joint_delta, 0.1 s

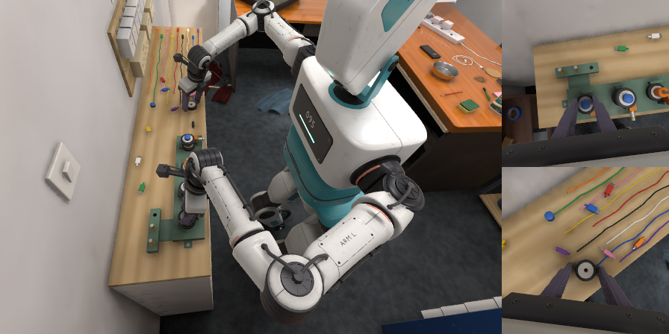R joints 95 83 -108 114 -110 77 -93, 407 -465 836, 15 -20 -97, -79 -61 0, 63. L joints 97 26 -99 104 80 -78 72, 489 62 899, 26 -4 -96, -13 -99 0, 35. Torso joints 328. Base. Camera 460 404 1617, -23 -53 -82, -96 26 10

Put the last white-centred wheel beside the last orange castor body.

R500501500500500500499460 B500500500
